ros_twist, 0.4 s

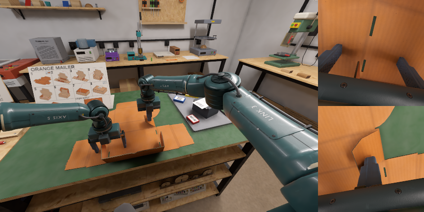R 596 -89 51, 0 0 -100, -2 -100 0, 0. L 485 108 15, 1 0 -100, -1 -100 0, 109. Base. Camera 111 -21 474, 79 -20 -57, -24 -97 0

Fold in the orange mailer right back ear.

right_twist: {linear: {x: 0.000, y: 0.029, z: -0.054}, angular: {x: 0.00, y: 0.00, z: 0.00}}
right_gripper: {position: 0.000}
left_twist: {linear: {x: 0.000, y: 0.000, z: 0.000}, angular: {x: 0.00, y: 0.00, z: 0.00}}
left_gripper: {position: 0.110}
cmd_vel: {linear: {x: 0.000, y: 0.000}, angular: {z: 0.000}}
